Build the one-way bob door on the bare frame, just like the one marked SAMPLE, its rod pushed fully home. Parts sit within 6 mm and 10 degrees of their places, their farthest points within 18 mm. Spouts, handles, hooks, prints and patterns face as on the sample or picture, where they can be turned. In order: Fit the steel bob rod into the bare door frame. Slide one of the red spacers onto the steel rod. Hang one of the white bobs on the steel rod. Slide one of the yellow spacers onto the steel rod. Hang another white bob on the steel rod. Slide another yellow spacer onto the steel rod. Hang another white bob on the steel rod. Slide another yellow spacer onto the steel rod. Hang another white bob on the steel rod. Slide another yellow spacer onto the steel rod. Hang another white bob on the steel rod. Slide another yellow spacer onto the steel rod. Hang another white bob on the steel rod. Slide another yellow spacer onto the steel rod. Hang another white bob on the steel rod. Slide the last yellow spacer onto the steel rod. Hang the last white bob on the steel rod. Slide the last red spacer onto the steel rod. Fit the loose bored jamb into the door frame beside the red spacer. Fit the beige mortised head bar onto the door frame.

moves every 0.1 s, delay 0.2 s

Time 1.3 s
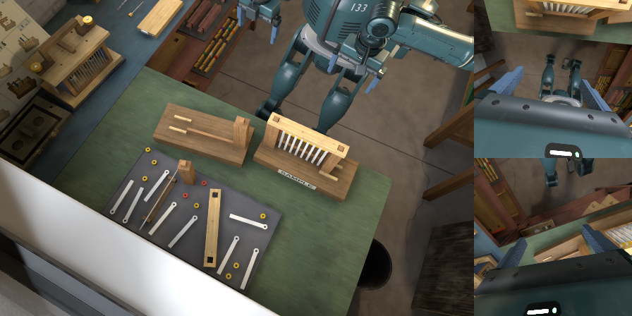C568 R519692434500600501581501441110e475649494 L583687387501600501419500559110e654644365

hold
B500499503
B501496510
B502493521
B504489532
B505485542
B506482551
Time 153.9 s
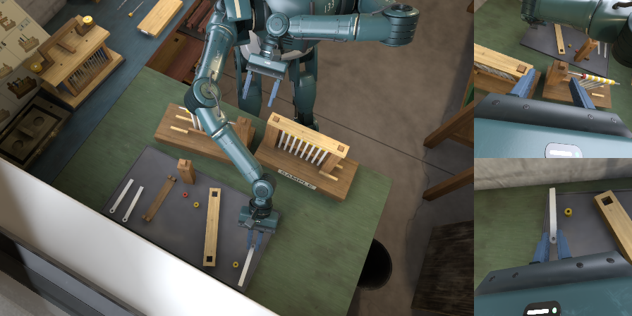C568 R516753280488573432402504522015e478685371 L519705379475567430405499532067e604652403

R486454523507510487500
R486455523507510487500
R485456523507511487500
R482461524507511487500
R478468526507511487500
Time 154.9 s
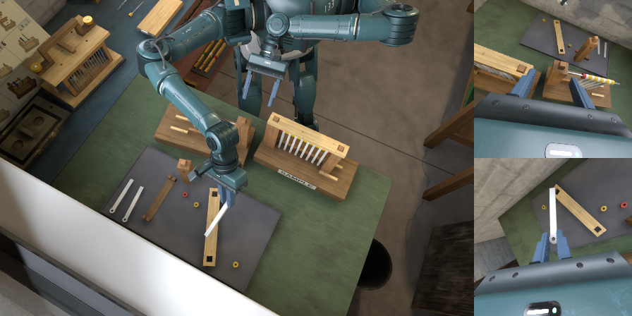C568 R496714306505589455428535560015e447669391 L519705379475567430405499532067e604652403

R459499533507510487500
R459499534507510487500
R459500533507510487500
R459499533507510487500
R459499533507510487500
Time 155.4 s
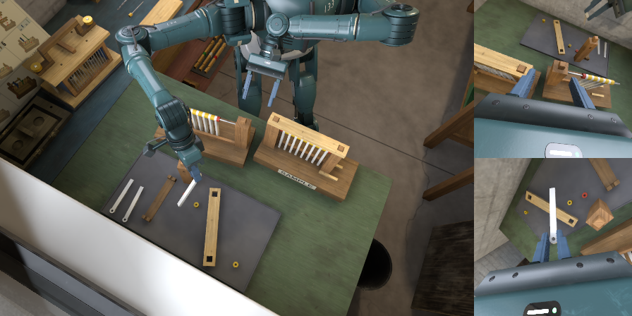C568 R473713324519591464452541577015e430678410 L519705379475567430405499532067e604652403

R459499533508511487500
R460499532508511488500
R460499532507510488500
R460498532507510487500e497519525
R463499532507510487500e498519522
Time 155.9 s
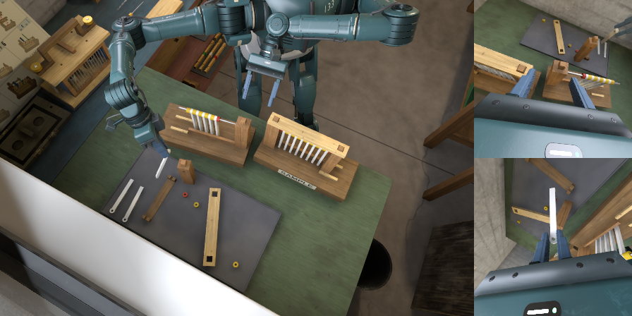C568 R451712341535589470479538590015e422688429 L519705379475567430405499532067e604652403

R470501533507510487500e499517523
R484504534507510487500
R501506535507510487500
R518509536507510488500
R529512536507510488500e507525537
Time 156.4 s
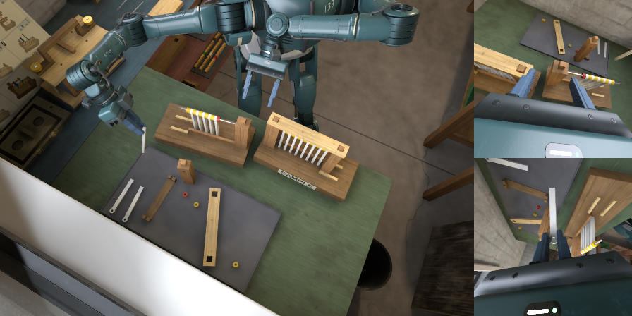C568 R434712359551582472506529596015e421698442 L519705379475567430405499532067e604652403

R532512533506509488500e509524533
R529510528505508489500e510520529
R520507519504505492500e508513521
R512504511503503496500e505507512
R505502505501501498500
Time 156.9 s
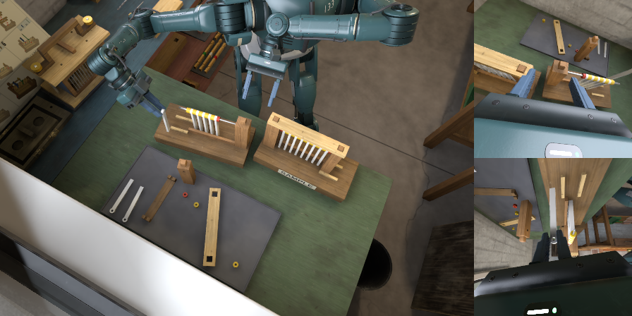C568 R447717378562573471528514595015e425710461 L519705379475567430405499532067e604652403

R502501502
hold
hold
hold
hold
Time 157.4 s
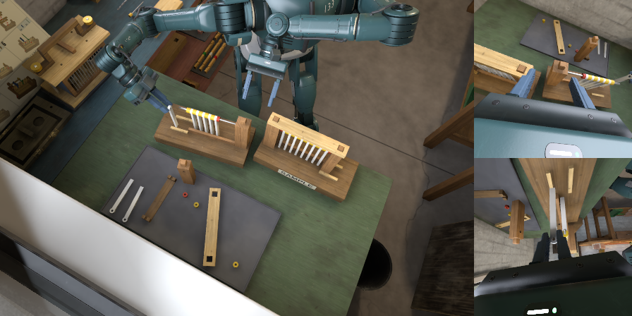C568 R450718381564571471531510594015e426712465 L519705379475567430405499532067e604652403

hold
R502503504
R505506509
R507509512
R508511511
R508511507
R507508501
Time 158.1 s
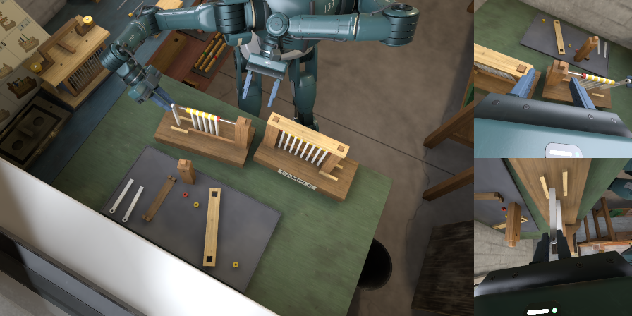C568 R452721385564571471531511594015e428714468 L519705379475567430405499532067e604652403

R508504498e501504499
R511501496
R517500494
R521500493
R519499494
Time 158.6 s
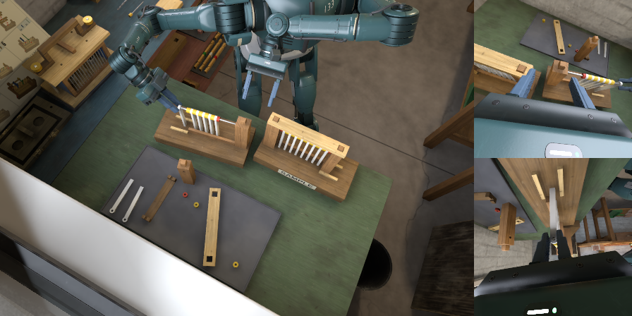C568 R458724385564571471531510594015e429715470 L519705379475567430405499532067e604652403

R514499496
R508500498e500502497
hold
hold
hold
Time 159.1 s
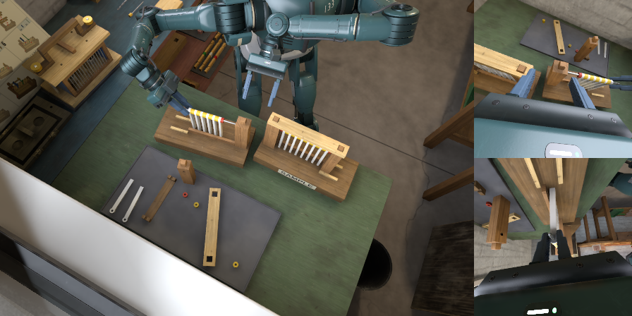C568 R465724382564571471531510594015e428714468 L519705379475567430405499532067e604652403

R499500500500500500513
hold
hold
hold
R500499500
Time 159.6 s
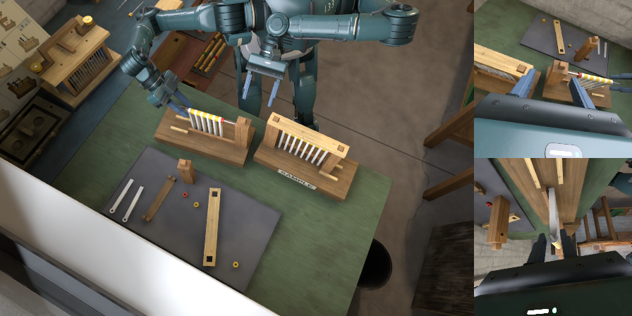C568 R465724382564571471531510594028e428715468 L519705379475567430405499532067e604652403

R498496501
R495493502
R490486504499498502500
R487478504497496504500
R490476497496494507500e493492484
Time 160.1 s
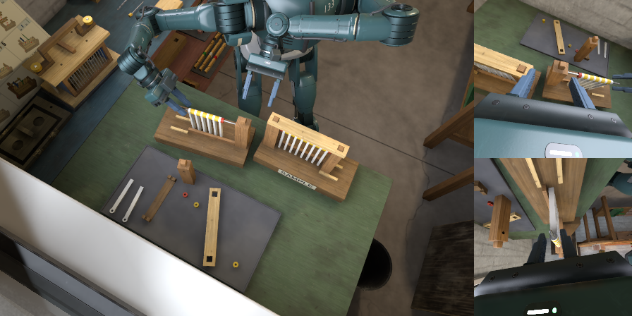C568 R464722383564571471531511595028e428714468 L519705379475567430405499532067e604652403

R496480488494491510500e491490475
R504489476493490512500
R511497466493489513500
R515502460492489513500
R516505457492489513500
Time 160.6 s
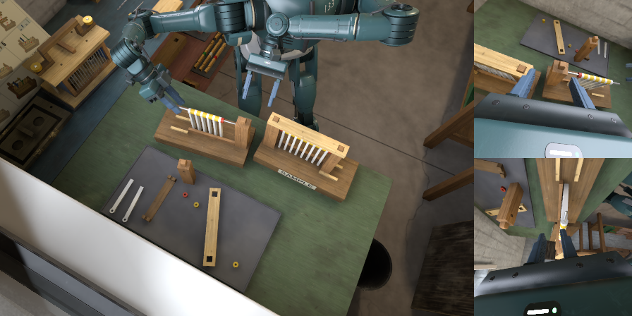C568 R462713376556578473513524596028e424709458 L519705379475567430405499532067e604652403

R517506457492489513500e496475461
R517506457492489513500e500477459
R516505456492489513500
R516505455491489513500
R517506456491489512500
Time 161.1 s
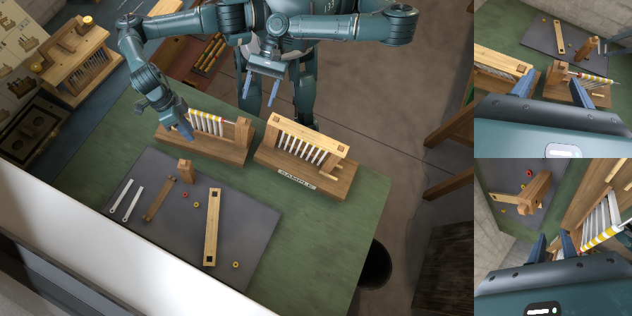C568 R471715353542586472485537591028e421695437 L519705379475567430405499532067e604652403

R517505456492489512500
R516505456492489513500
R516505455492489513500
R516505455492489513500
R516505455491489513500e524483465
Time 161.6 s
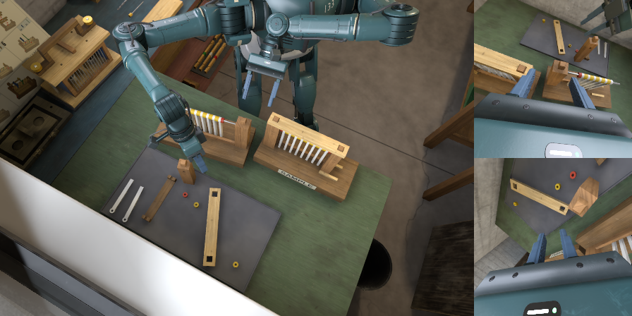C568 R480718330528590466456543579028e427681415 L519705379475567430405499532067e604652403

R516505455491489513500
R516503455491489513500
R516504456492489513500
R516504455492489513500
R516504455491489513500
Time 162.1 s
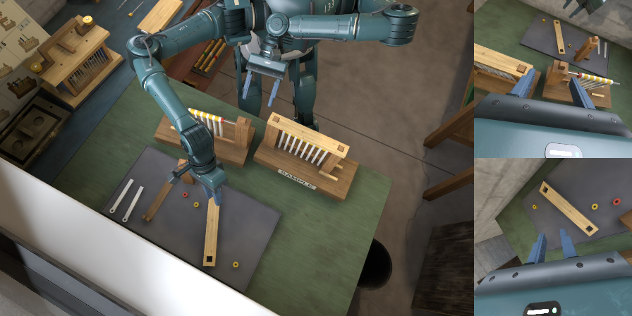C568 R489721305514589457430540560028e441673396 L519705379475567430405499532067e604652403

R516505455491489513500
R515509458491489513500
R514514462492489513500e535506479
R510523468492489513500e529510484
R507531473491489512500
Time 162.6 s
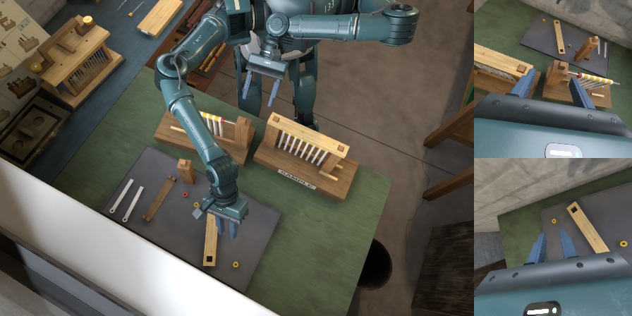C568 R499725282504584446411528537028e460673380 L519705379475567430405499532067e604652403

R505539478491489513500
R504541481492489513500
R504539484492490512500
R503534486493492510500
R502524490495494507500
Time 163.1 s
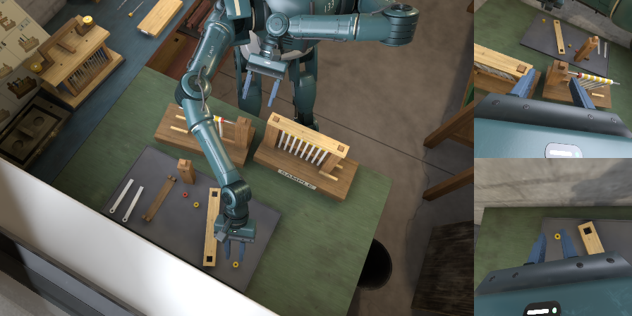C568 R503743270498576435401509514028e473682373 L519705379475567430405499532067e604652403

R501514494497496504500
R501507498499498502500
R500502499
hold
hold
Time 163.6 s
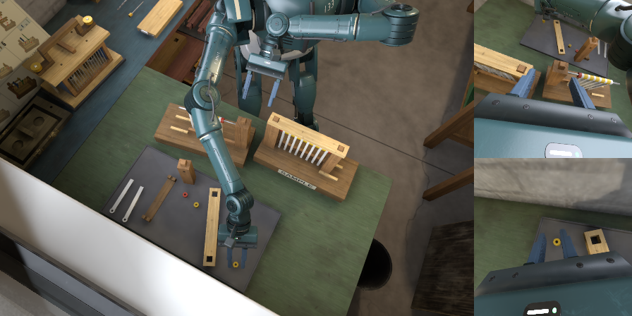C568 R504752266496571430400500505028e479689371 L519705379475567430405499532067e604652403

R500501500
hold
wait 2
R499504500
R499509500
R499516500
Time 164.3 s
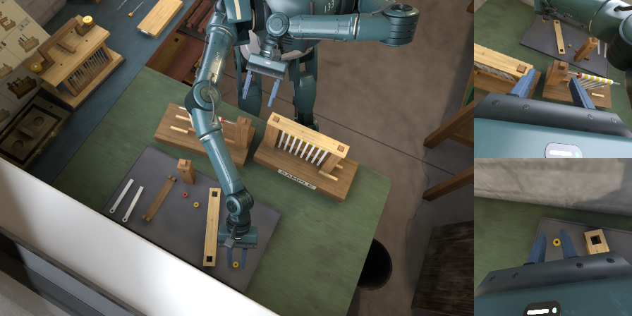C568 R504753266496571430400500505028e480690371 L519705379475567430405499532067e604652403

R499520500
R500518501
R500511500
R499506500
hold
